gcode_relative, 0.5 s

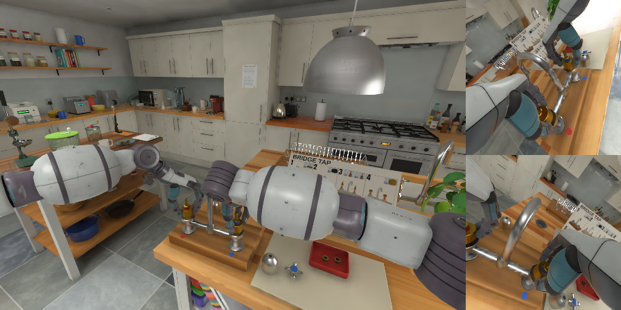R 682 245 146, 0 0 -100, 99 -10 1, 37, tips 21 28 153, 31 86 155, 6 87 154. L 683 442 145, 0 0 -100, -75 66 0, 38, tips 22 -29 153, 30 -87 155, 6 -87 155. Base. Head 23 22. Camera 165 36 619, 85 36 -38, 39 -92 0

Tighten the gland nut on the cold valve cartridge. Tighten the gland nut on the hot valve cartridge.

T1 G91 G1 X0.0 Y-1.2 Z-0.1 A-0.1 B0.0 C11.4 S66.1
T1 M100 (thumb) -0.1 -11.6 0.0
T1 M100 (index) -1.2 14.3 0.1
T1 M100 (middle) 0.0 12.4 0.1
T2 G91 G1 X1.5 Y0.6 Z0.6 A0.1 B-0.1 C11.5 S65.8
T2 M100 (thumb) -0.3 11.8 0.1
T2 M100 (index) -0.4 -13.4 0.1
T2 M100 (middle) 0.0 -12.0 0.1
